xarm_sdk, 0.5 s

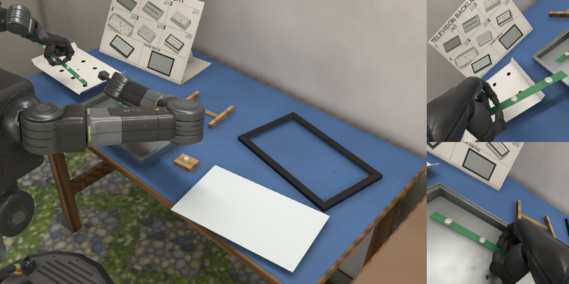R 486 -131 7, 4 14 -99, 98 -21 1, 2, tips 18 34 106, 18 58 108, 6 44 66, -10 42 59, -21 41 53. L 488 211 107, 0 0 -100, -98 21 0, 2, tips 18 -34 106, 19 -58 108, 6 -44 66, -10 -41 59, -21 -41 54. Base. Camera -518 -1014 971, 66 41 -63, 52 -85 0
right.set_servo_cartesian([485.9, -130.7, 7.2, 179.4, -8.6, 78.0])
right.set_gripper_position(14)
right.move_thumb(17.9, 34.0, 105.9)
right.move_index(18.4, 57.6, 107.7)
right.move_middle(6.2, 43.6, 66.3)
right.move_ring(-10.3, 41.8, 59.0)
right.move_little(-21.3, 41.0, 53.5)
left.set_servo_cartesian([487.7, 211.2, 106.9, -179.9, 0.2, -102.4])
left.set_gripper_position(16)
left.move_thumb(18.0, -33.9, 106.3)
left.move_index(18.5, -57.7, 108.2)
left.move_middle(6.3, -43.6, 66.4)
left.move_ring(-10.2, -41.4, 59.2)
left.move_little(-21.4, -40.9, 53.6)
base.move(0.0, 0.0, 0.0)

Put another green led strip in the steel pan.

right.set_servo_cartesian([485.0, -129.8, 3.7, 179.4, -8.6, 78.0])
right.set_gripper_position(0)
right.move_thumb(17.8, 35.5, 104.5)
right.move_index(19.2, 54.2, 105.5)
right.move_ring(-10.5, 42.0, 58.7)
right.move_little(-20.9, 41.0, 53.4)
left.set_servo_cartesian([487.6, 211.2, 107.1, -179.9, 0.2, -102.4])
left.set_gripper_position(0)
left.move_thumb(18.8, -37.7, 104.5)
left.move_index(19.0, -54.6, 106.7)
left.move_middle(6.3, -43.6, 66.9)
left.move_ring(-10.4, -41.7, 58.9)
left.move_little(-20.9, -40.1, 54.0)
base.move(-0.1, 0.0, 0.0)
